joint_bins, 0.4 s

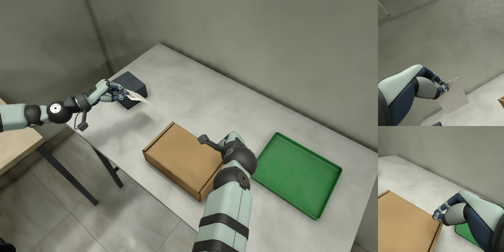R joints 137 16 33 74 14 -30 3, 646 -85 160, -5 49 -87, 100 0 -6, 0, tips 12 34 104, 14 43 105, 5 36 59, -8 34 52. L joints 153 57 10 112 -27 18 -52, 601 257 194, 70 -47 -54, -63 -4 -78, 0, tips 13 -38 103, 14 -46 104, 6 -38 53, -8 -35 48. Torso joints 567. Base. Camera 313 -243 769, 45 37 -81, 62 -78 -1

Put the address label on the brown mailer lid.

128 128 128 128 128 128 128 0 128 128 128 128 129 129 128 128 127 128 129 127 107 91 161 159 133 200 149 0 128 128 128 128 128 128 128 128 128 128 127 127 128 128 128 128
